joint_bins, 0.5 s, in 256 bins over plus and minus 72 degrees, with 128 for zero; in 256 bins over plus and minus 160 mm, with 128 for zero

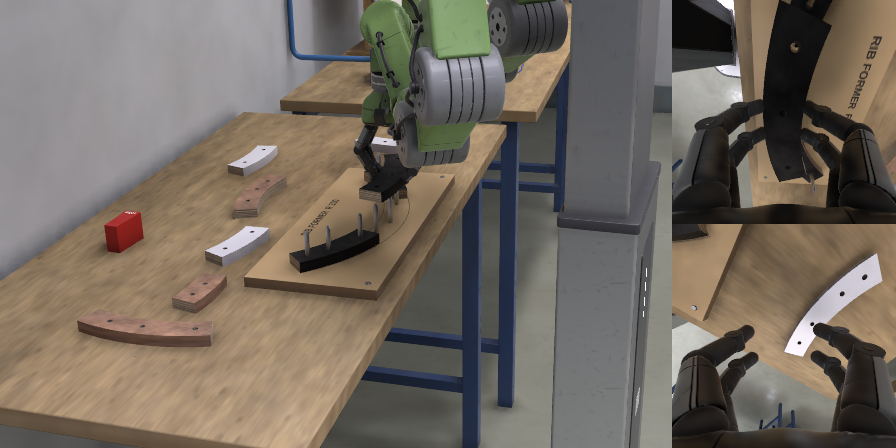R joints 50 -17 65 66 117 151 117, 334 -498 115, 0 0 -100, 65 -76 0, 65, tips 18 -40 146, 18 41 146, -18 41 147, -18 -40 146. L joints -59 -21 62 73 117 152 1, 271 -120 106, 0 0 -100, 99 10 0, 38, tips 19 26 146, 18 -28 146, -18 -27 146, -18 26 146. Torso joints 789. Base. Camera -307 1518 710, 36 -86 -37, -93 -37 -5

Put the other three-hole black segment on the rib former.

128 128 128 128 128 128 128 133 128 128 128 128 128 128 128 128 128 128 128 128 129 128 126 130 130 125 128 46 128 128 128 128 128 128 128 128 128 128 128 128 128 128 128 128
